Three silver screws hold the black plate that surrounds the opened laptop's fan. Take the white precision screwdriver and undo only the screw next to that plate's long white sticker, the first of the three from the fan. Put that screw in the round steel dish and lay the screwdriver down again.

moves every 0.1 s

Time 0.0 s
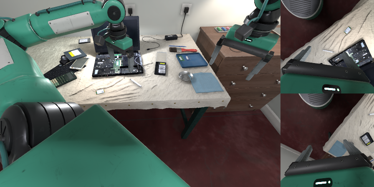C549 R576570338500600500425500567110e621529257 L479589369500600500425500567110e390549349

R500499498500500500494 L500499499500500500494
R496502503503500503500 L502503501500495500500
R489507512507500508484 L505510504500488500484
R482513521511500513500 L508518509500480500500
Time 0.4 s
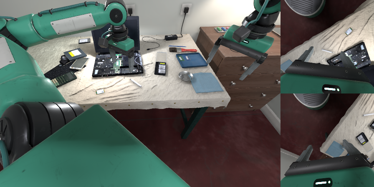C549 R573572341492600506426490566096e622531257 L480592370500600500418500558093e390549350

R476517527515500517476 L510523513500474500490
R473518530518500519500 L511526514500470500500
R472517531519500520490 L512527514501469500490
R472517532518500520500 L512527514501469500500
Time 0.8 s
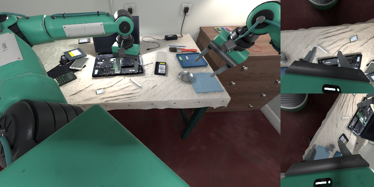C549 R562580354466589530433455560073e624546258 L485604377500600500402500518073e394547353

R472516531518500519490 L512527514500470500490
R472516531518500520500 L512527514500469500500e516500512
R472516531519500520489 L512527514501469500489e516504512
R473515531519501520500 L512527514501469499500e516502511
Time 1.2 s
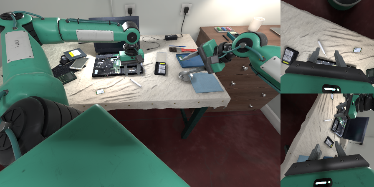C549 R550587368444566550450425544052e623565259 L490616383499600500404499473052e401547357

R473514530519501520492 L511527514501469499492
R475513528518500519500 L511525514500471500500
R477512526516500518496 L510523512500474500496
R483510521513501514500 L508518510501478500500
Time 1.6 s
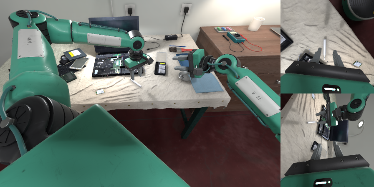C549 R540593380430536562473407525040e615588261 L494627389499600500423499437040e408547362

R487507514510501510500 L506513507501483500500
R492503507507500507500 L504507503501490499500
hold
L500499499
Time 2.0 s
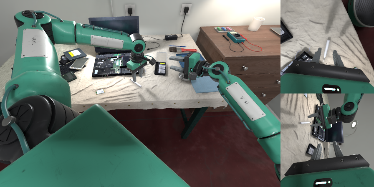C549 R538594383428526564481403517040e608598262 L495630391500600500431500427040e411548363

R500498499
hold
hold
hold
R499498498 L500498499
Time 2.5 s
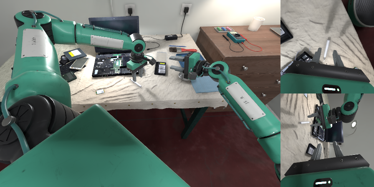C549 R538594384428526564481403517040e608598262 L495630391500600500431501428040e411548363

R499497497 L500497498
R499497497
hold
R500499498
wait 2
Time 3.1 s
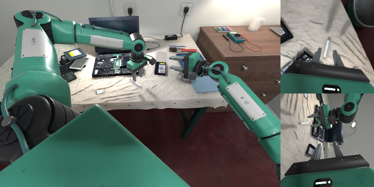C549 R537594383428526564481403517040e608597262 L495630391500600500431501428040e410548363

L500505498
L501513498500501500500
L501520498
L502524498499501501500
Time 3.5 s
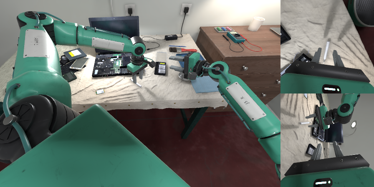C549 R537594383428526564481403517040e608597262 L496635391500600500430500428040e412549364

L501521498
L501514499500501500500
L500506499
hold
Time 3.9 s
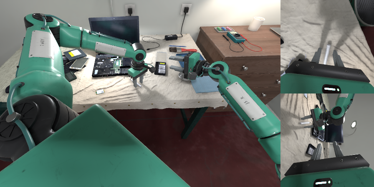C549 R537594383428526564481403517040e608597261 L496642390499600499430499429040e414550365

hold
L500499499
L500501498
L500502498501501499500
L500503498
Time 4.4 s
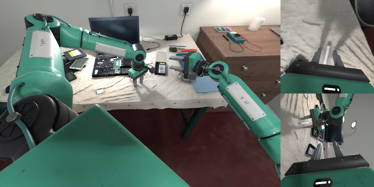C549 R537594383428526564481403517040e608597261 L496643390500600500429500429040e414551365

L500503499
L500503499
L500499499
hold
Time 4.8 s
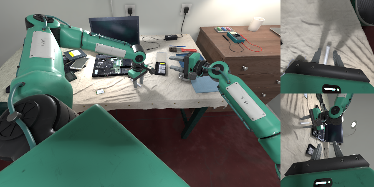C549 R537594383428526564481403517040e608597262 L496644390500600500429500430040e414551366

hold
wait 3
L500498499
L500497499500500500460
hold
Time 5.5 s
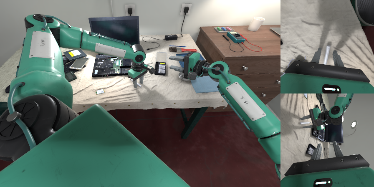C549 R537594383428526564481403517040e608597262 L496643390500600500429500430033e414551365

hold
hold
hold
hold
R498499500 L500486499
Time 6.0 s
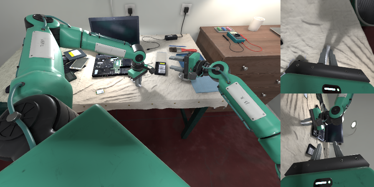C549 R537594383428526564481403517040e608597262 L496643390500600500429500430012e414551365

R497500502 L500473499500502500500
R494501503 L503462499500509499500
R493501504 L507460499500517497500
R493501504 L510467499500523496500
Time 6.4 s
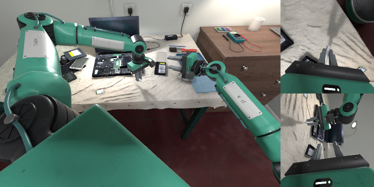C549 R535595385428526564481403517040e606597263 L498630390503600500421502439012e411549364

R494501505 L511475500500527495500e501495500
R494502505 L512479500500529494500e503495501
R493501505 L512479500500530494500e503495501
R493501504 L512479500500530494500e505496502
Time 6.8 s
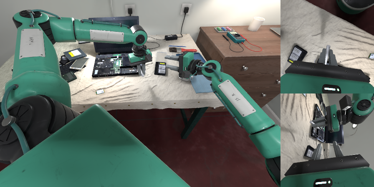C549 R533596388428526564481403517040e603597265 L502621391510599497403509477012e411547363

R494501504 L512479500500529494500e505496502
R494501505 L512479499500529494500
R493501505 L511479499501529494500
R493501505 L511479499501530494500
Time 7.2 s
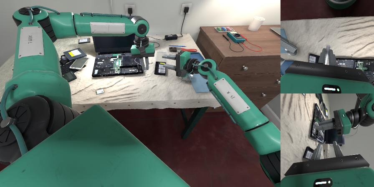C549 R530597390428526564481403517040e600597268 L507612391516598492403517519012e412545364

R494502505 L511479499500529495500
R494501504 L511481499500527495500
R495501503 L509483499500524495500e510494504
R495500502 L506486498500519496500
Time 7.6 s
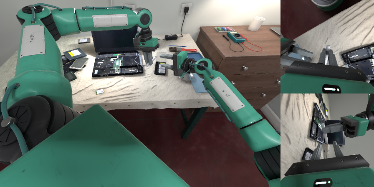C549 R527598393428526564481403517040e597597270 L512605391519597485420524555012e415544365

R496500501 L505489499501513497500
L503494499501507499500
hold
hold
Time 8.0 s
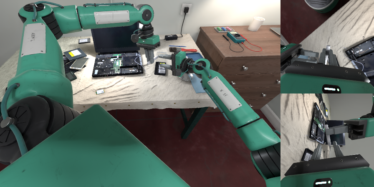C549 R526599393428526564481403517040e596597270 L513602392519597483428525565012e417543366

hold
R496499503
R491500507
R486500512
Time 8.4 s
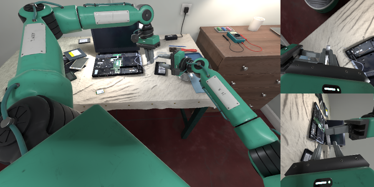C549 R525599395428526564481403517040e593597272 L513602392519597483428525564012e417543366

R484500514
R486500511
R491500507
hold
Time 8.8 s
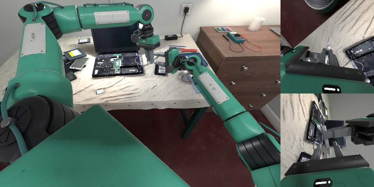C549 R519600400428526564481403517040e586595276 L513602392519597483428525564012e417543365

R499498499
hold
R500499498500501499460
hold
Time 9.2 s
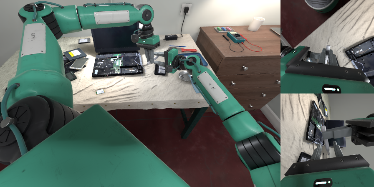C549 R519600401428526565481403517032e586595276 L513602392519597483428525564012e417543366

R500498498500500500500
hold
hold
hold
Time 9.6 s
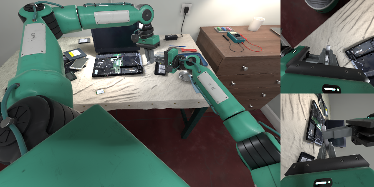C549 R519600401428526565480404517011e586595276 L513602392519597483428525564012e417543366

L500499498500500499525
hold
hold
R500499499 L500499499
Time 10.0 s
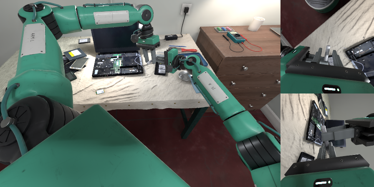C549 R519599401428526565480403518011e586595276 L513602391519597483428526564037e417543365

R500499499496501504500 L500497500
R500499499489504511500 L500494501
R500498498480507518500 L502491502
R500498498473510524500 L503490504500501500500
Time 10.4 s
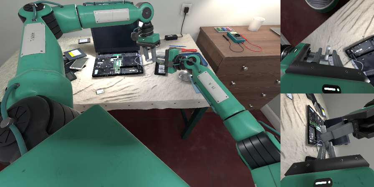C549 R519599401428526564501408538011e586594276 L513600393520597483428526564037e417543366

R500498498470511527500 L504490506
R500499498469512528500 L505491507
R501499498469512528500 L506492508
R501498498468512529500 L507493508
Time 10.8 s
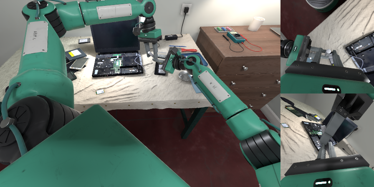C549 R519600401428526565542443570011e588592277 L516597397519597483428526565037e420542367

R500498498469511528500 L507494508
R500498499472510526500 L507496507
R500499499477508521500 L506497505
R500499498483506516500 L505498504
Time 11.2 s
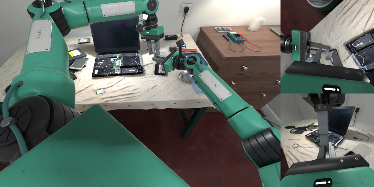C549 R519600401428526564564490576011e589590277 L518596400519597482428526565037e424541368

R500498498489504510500 L503499502
R500498498495502505500 L501499500
L500498499500500499464
hold
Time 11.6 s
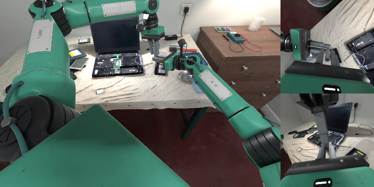C549 R519599401428526564566500575011e589590277 L519596400520596482429527565014e425541368

L500499499
hold
hold
L501499498500500500500
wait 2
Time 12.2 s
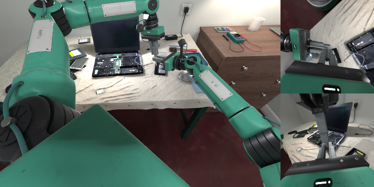C549 R519600401428526564566500575011e589590277 L519596400519597483428526565012e425541368

R499498499500500500529
hold
hold
hold
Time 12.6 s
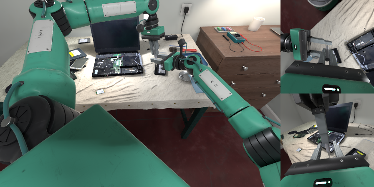C549 R519599401428526564566500575040e589589277 L519596400520596482429526565012e425541368

R504498495 L493499501
R510495489 L481500505501499501500e489500496
R517493483 L468501510502499503500e484500494
R521490478 L458502514503499504500
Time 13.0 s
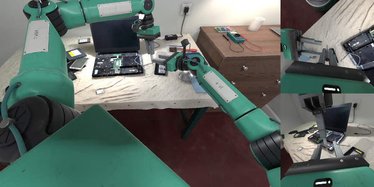C549 R523598397428526564566500575040e595589274 L512596403518597484428524564012e420541367

R521491480 L452503516503499504500
R516493485 L450503517504499504500
R509495490 L450503517504499504500
L450503517503498504500
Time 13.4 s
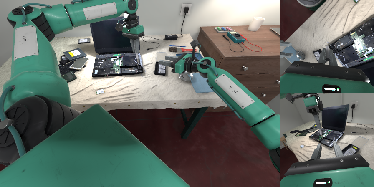C549 R530596391428526564567500575040e604589269 L491598410513599489425517564012e408545362

L450503518503498504500
L451503517503499504500e482504489
L451504517503499504500
L451503517504499504500
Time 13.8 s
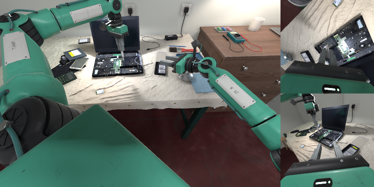C549 R530596391428526564566500575040e604589269 L470600418508599493423511563012e399548356

L451503516504498504500
L451503517503498504500
L451505517503499504500
L453508517503499503500
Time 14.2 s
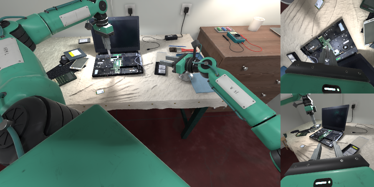C549 R530596391428526564566500575040e604589269 L449602426503600497422504562012e393552351

L456512515503499503500
L463518512
L471520509
L479517507
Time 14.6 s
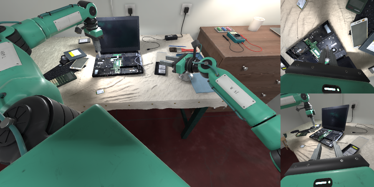C549 R530596391428526564566500575040e604589269 L432610431500600500421500561012e390554349

L488510503
L495503500
hold
hold
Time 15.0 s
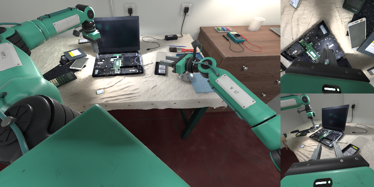C549 R530596391428526564566500575040e604589269 L429613433500600500421500562012e389554348

hold
L501500499500513500500
L501501500501528500500
L500501500501542499500
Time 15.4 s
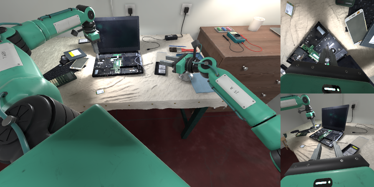C549 R530596391428526564566500575040e604589269 L429614433500600500440500580012e389554348

L500501500501551499500
L500502500501555500500
L501502501501556500500
L500503501501555500500
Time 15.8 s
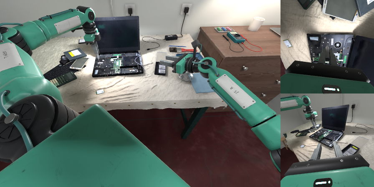C549 R530596391428526564566500575040e604589269 L429615434500600500517500599012e390555349

Re497501502 L500503501501555500500e504496504
L500502500501556500500
L501500501501556499500
L500503500501555500500
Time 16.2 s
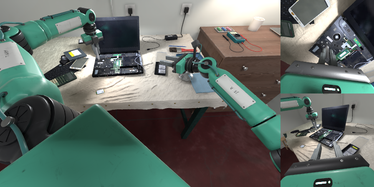C549 R530596391428526564566500575040e604589269 L429617434500600500584500555012e391554350

L500503501501554499500
L500502500501551499500
L500501500501546500500
L500500499501536500500
